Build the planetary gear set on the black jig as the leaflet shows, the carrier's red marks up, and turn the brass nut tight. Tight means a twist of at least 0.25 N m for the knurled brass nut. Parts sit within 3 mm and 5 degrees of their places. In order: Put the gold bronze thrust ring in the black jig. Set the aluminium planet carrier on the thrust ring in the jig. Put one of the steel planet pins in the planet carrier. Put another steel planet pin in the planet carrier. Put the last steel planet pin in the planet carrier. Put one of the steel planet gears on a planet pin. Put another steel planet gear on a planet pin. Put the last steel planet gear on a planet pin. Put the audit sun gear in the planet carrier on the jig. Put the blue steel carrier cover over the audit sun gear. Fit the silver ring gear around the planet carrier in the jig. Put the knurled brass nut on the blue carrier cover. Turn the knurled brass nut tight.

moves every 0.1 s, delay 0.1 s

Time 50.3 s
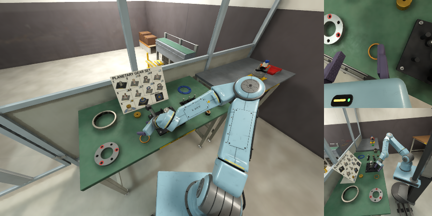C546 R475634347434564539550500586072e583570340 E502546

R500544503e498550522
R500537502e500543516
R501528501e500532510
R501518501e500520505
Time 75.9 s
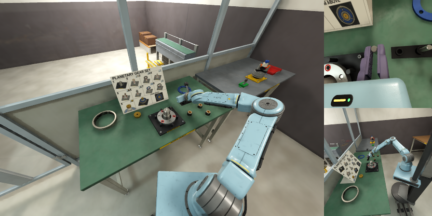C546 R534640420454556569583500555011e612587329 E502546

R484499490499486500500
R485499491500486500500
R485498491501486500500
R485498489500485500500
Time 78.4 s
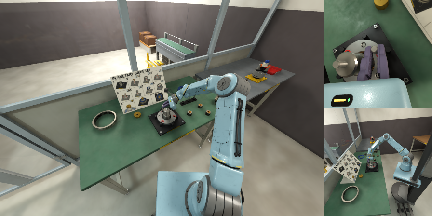C546 R499642394418556487484500599011e571565342 E502546

R500505500
R500505500
R500506500
R500506500
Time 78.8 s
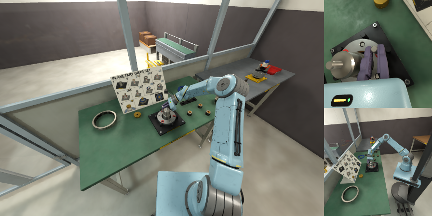C546 R499645394418555487484500599011e571567343 E502546

R500506499
R500506500
R500505500
R500504500
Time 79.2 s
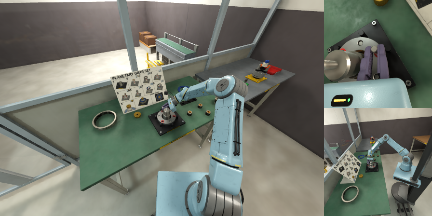C546 R499647394418555487484500599011e571568343 E502546

hold
R500501500
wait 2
R500501501500500500510
R500501501500500500508
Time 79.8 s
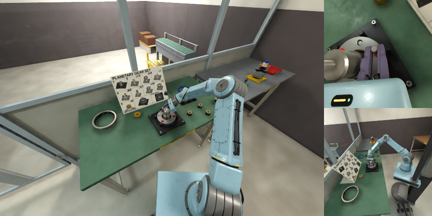C546 R499648394418555487484500599011e572569344 E502546

hold
hold
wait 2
R501491501
R504483502500501500500
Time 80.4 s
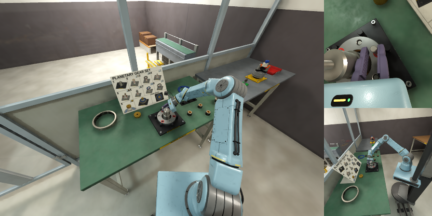C546 R499648394418555487484500599019e571569344 E502546

R510483505500505500500e508488490
R516488509500510500500e513490489
R521495512500515500500
R522499513500517500500
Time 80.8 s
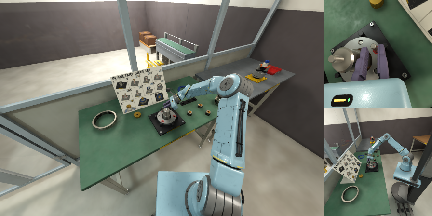C546 R503642396417555493492500600019e574565340 E502546

R523502515500518500500
R523502515500518500500
R523502515500519500500
R523502515500519500503
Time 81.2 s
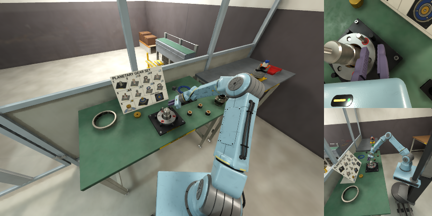C546 R513642402418555515518500598019e580562336 E502546

R523502514500518499500
R524502514500518499500
R524502514501518500500
R524502514501518500500
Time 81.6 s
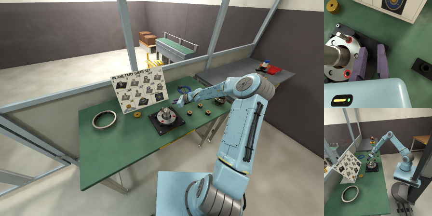C546 R523643409426556537545500589022e586561333 E502546

R524503514500518500500e525510493
R523502514500518500500e531517493
R520503511500515500500e535524493
R514503507500511499500e539533494
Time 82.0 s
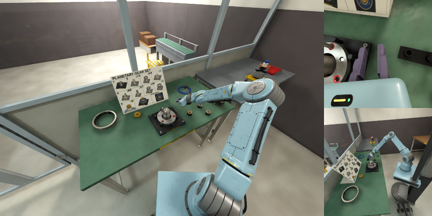C546 R534644415438555556567500574022e596566330 E502546

R510503506499508500500e544549494
R514501508500510500500e544559493
R521499511501514500500e534552493
R525500514501518500503e521538495
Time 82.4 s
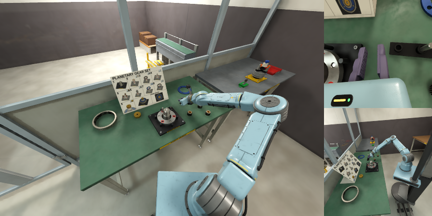C546 R540645418448556564578501562022e614585327 E502546

R525501514500519499500e512528498
R525502514500518499500
R525502513500518500500
R525502512501518500500
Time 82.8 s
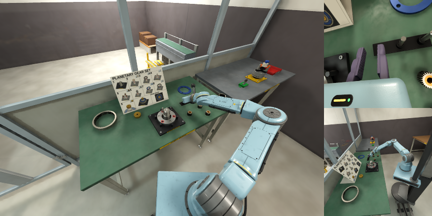C546 R551645424467556576592500539025e620598326 E502546

R522502511501516500500
R519502510500514500500
R513501507500510500500
R508501504500507499500e499504502
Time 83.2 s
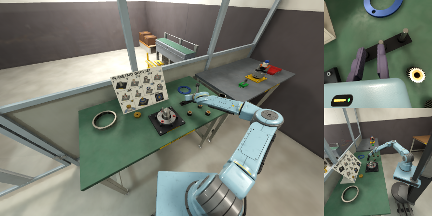C546 R561646429486556582599501516025e620602327 E502546

R504500502
hold
hold
hold
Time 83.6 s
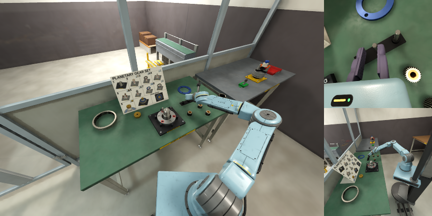C546 R563646430492556583600500510025e620603327 E502546

R498505505
R497509511500500500497
R497514511
R499516507
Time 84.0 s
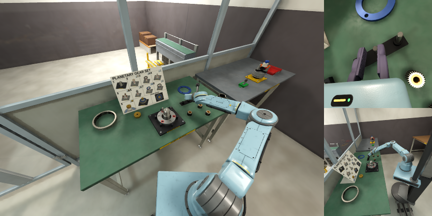C546 R562649433492556583600500510022e619604329 E502546

R499516504
R500514502500500501495
R499507500
R498502500500500500500
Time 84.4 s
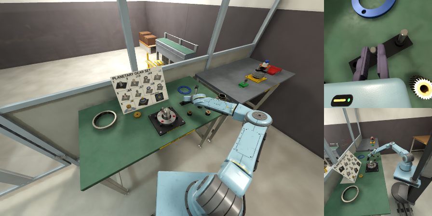C546 R562655435492556582600501510017e617609331 E502546

R497500500
hold
hold
R500500500500500500483
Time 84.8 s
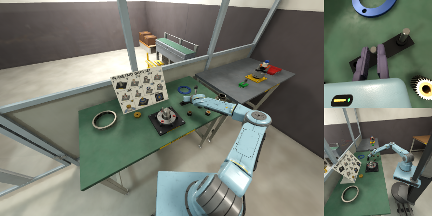C546 R561656435492556582600500510017e617610332 E502546

hold
hold
hold
hold
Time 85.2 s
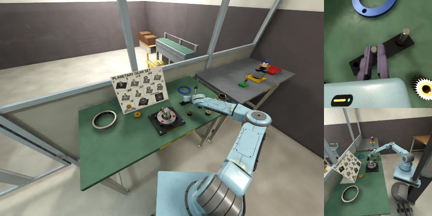C546 R561656435492556582600500510011e617610331 E502546

hold
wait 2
R500491500e500494499
R500480499e500487498
R500471492e503477493
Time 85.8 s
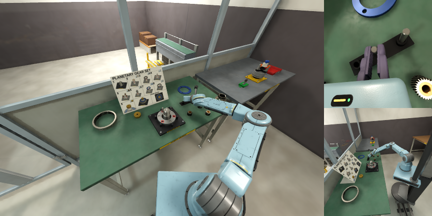C546 R561654435492556583600500510011e617609331 E502546

R499466483500499500500e506471488
R496463472500498500500e509468482
R491465464500497500500e510466478
R481475459500494500500e507473481
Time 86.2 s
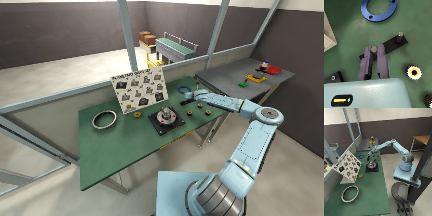C546 R560640428491556582599500511011e620597326 E502546

R470487457499492500500e506483486
R464495457499490500500e503491492
R461499458500489500500e501495496
R461500459500489500500e499496499
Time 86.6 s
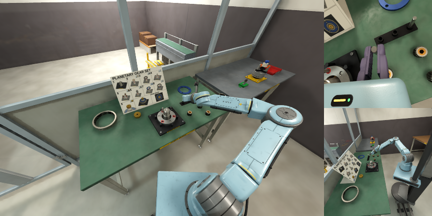C546 R549633409481556581597500522011e623589319 E502546

R460500458500489500500e497496502
R460500458500489500500e495496505
R461501458500489500500e493497507
R461501458499489500500e490496510
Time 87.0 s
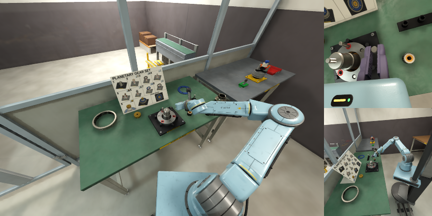C546 R532632391468556577592500538011e621587320 E502546

R460500459499489500500
R459501461500488500500
R459505464500488500500
R464514478500490501500e479516526
